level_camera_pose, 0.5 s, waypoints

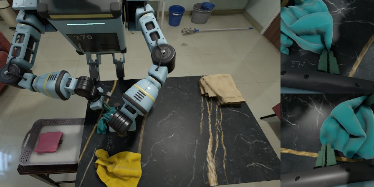R -173 705 405, 32 95 3, 7 0 -100, 2. L -72 704 293, -2 95 31, 100 0 8, 3. Base. Camera 1471, 1 81 58, 100 -1 0
R457676351532595503507500400002 L482676323498595531600500508003 B500500500

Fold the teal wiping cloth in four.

R456673351532595503507501400001 L482673324497595531599499511000
